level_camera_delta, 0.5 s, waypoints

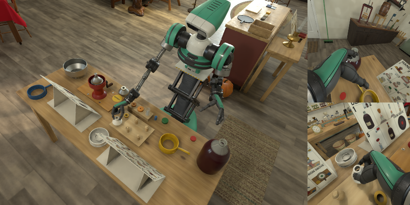R -167 1107 818, -5 63 -78, -100 0 7, 14, tips 15 26 124, 15 67 125, 6 44 66, -10 40 58, -21 40 53. L 402 842 672, -59 59 -55, -68 0 73, 96, tips 15 12 123, 21 -106 124, 4 -106 125, -13 -107 122, -28 -104 102. Base. Camera 1182, 7 74 67, 100 -9 0

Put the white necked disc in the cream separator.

R487429527499504500486t501511498i501490497m500501497r500502498l500501498 L500500500
